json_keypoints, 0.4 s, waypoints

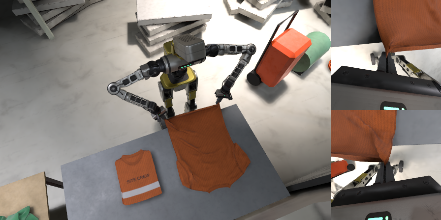R 277 -235 891, 16 37 -92, 17 -93 -34, 3. L 302 216 891, 16 -36 -92, -28 -91 31, 2. Base. Camera 967 -422 2430, -44 13 -89, 35 94 -4
{"right": {"points": [257.2, -278.5, 1001.1, 274.7, -224.2, 894.9, 278.7, -245.2, 887.2]}, "left": {"points": [282.7, 258.5, 1001.0, 298.7, 205.4, 894.0, 304.9, 225.7, 887.2]}, "base": [0.0, 0.0, 0.000]}

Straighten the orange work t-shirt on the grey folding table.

{"right": {"points": [234.8, -274.5, 972.4, 249.4, -223.1, 864.6, 251.8, -241.9, 857.8]}, "left": {"points": [261.4, 260.9, 971.9, 275.1, 210.0, 863.6, 279.6, 228.8, 857.3]}, "base": [0.3, 0.0, 0.000]}
